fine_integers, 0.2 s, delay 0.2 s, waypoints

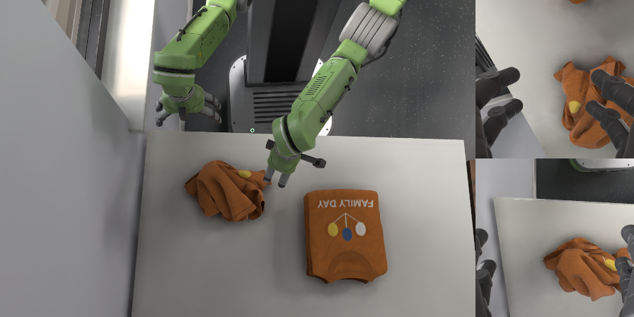R 330 -320 199, 0 0 -100, 0 100 0, 126, tips 18 -74 147, 18 74 147, -18 74 147, -18 -74 147. L 455 -93 148, 0 0 -100, 90 -43 0, 69, tips 18 43 146, 18 -42 146, -18 -42 146, -18 42 146. Base. Camera 705 -216 1203, -25 1 -97, 5 100 0
33015,-32006,19892,-5,-31410,-17,12610,1843,-7381,14668,1842,7363,14674,-1842,7362,14674,-1842,-7362,14674,45478,-9279,14773,-26544,-16771,-21,6932,1842,4299,14648,1842,-4233,14646,-1842,-4233,14646,-1842,4233,14647,0,0,0

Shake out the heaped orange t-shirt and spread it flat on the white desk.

33015,-31959,19916,-5,-31418,-8,12610,1843,-7381,14669,1842,7362,14674,-1842,7362,14674,-1842,-7362,14675,45384,-11277,11773,-24274,-19948,-111,6960,1842,4423,14697,1842,-4308,14585,-1842,-4308,14585,-1842,4307,14586,-1,0,0
